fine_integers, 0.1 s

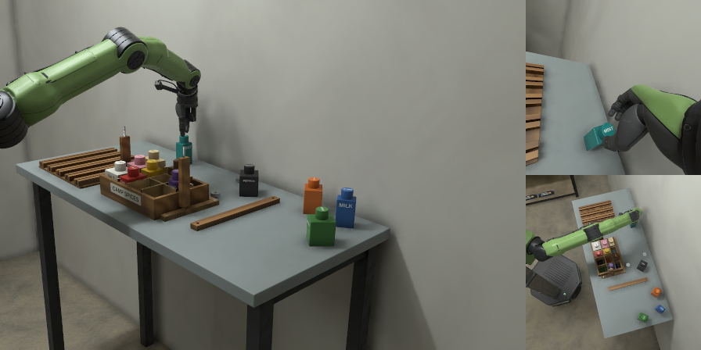R 627 -498 114, -1 2 -100, 100 5 0, 40, tips 15 19 125, 24 74 126, 6 74 126, -10 40 66. Base. Camera -1134 -735 557, 95 -1 -32, 0 -100 4
62656,-49837,11446,-21587,-22604,-131,3976,1500,1939,12454,2385,7409,12567,634,7420,12562,-988,4019,6599,0,0,0

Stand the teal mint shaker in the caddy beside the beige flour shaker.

62663,-49896,9822,-21785,-22612,72,3992,1510,1920,12455,2382,7412,12565,631,7424,12558,-985,3984,6596,-22,0,-5
